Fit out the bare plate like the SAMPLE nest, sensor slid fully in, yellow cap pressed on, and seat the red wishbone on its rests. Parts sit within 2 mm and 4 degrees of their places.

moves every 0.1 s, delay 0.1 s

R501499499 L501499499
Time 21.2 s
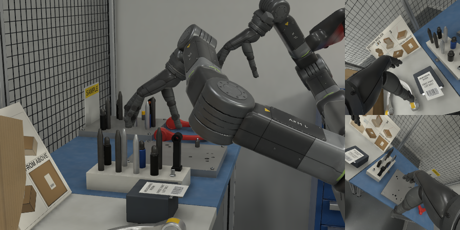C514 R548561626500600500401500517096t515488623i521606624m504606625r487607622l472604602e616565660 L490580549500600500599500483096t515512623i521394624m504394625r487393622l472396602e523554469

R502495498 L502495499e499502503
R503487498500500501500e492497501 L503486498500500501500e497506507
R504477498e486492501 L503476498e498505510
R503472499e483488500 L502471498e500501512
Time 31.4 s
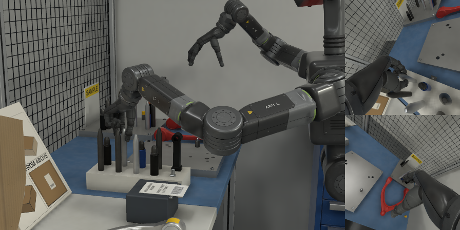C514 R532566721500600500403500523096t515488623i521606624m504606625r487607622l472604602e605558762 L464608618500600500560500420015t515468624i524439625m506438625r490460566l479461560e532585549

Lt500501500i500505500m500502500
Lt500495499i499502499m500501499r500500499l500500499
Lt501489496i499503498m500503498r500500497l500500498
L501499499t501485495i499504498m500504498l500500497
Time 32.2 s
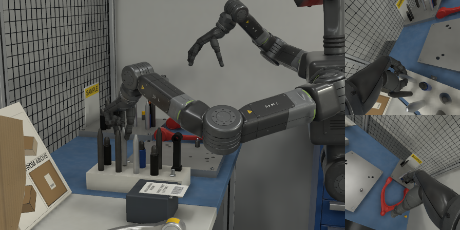C514 R532566721500600500403500523096t515488623i521606624m504606625r487607622l472604602e605558762 L464604618500600500560500420011t515466624i524441625m506439625r490460562l479461556e531583550

L531475524t501487496i499507498m500507497r500500497l500500498
L545487537t501486496i498507498l500500498
L556499545r500499497l500500498
L558501548m499507497l500499498
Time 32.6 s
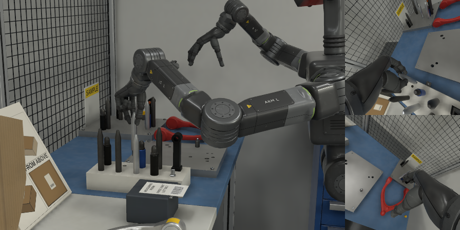C514 R532566721500600500403500523096t515488623i521606624m504606625r487607622l472604602e605558762 L477597629500600500560500420010t515466624i524441625m507440625r490460559l479461553e531581551

L558502548
L557502547
L557503547r499499499l500499499
L557504546e494501534
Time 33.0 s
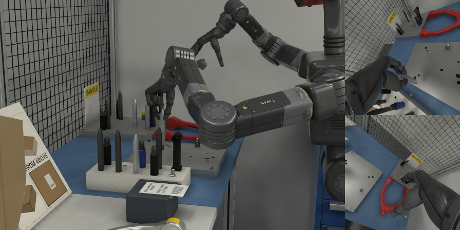C514 R532566721500600500403500523096t515488623i521606624m504606625r487607622l472604602e605558762 L499599648500600500560500420010t515466624i523441625m506440625r490459557l479460552e529584560

L547512538
L535520528r500498499
L519519514
L508509504
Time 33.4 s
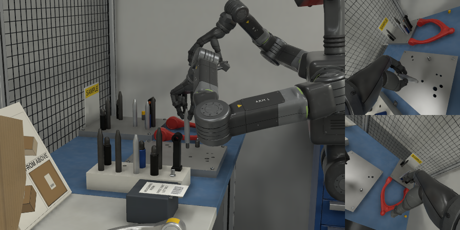C514 R532566721500600499403500523096t515488623i521606624m504606625r487607622l472604602e604558762 L515605662500600500560500420010t515466624i523441625m506440625r490457556l478459551e528587569

L502501499
hold
L501498499
hold
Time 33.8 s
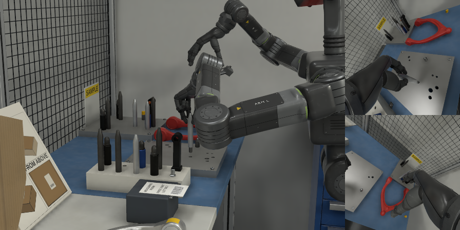C514 R532566721500600500403500523096t515488623i521606624m504606625r487607622l472604602e605558762 L516606663500600500560500420010t515466624i523441625m506440625r490457556l478459551e528587570

hold
hold
hold
hold
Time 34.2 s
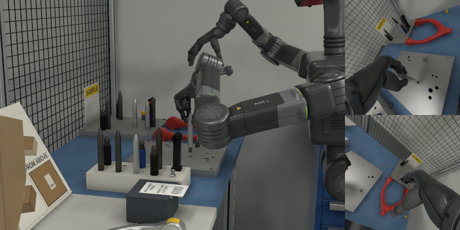C514 R532566721500600499403500523096t515488623i521606624m504606625r487607622l472604602e605558762 L516606663500600500560500420010t515466624i523441625m506440625r490457556l478459551e528587569

L501502500
L501505500
L501507500
L501506500
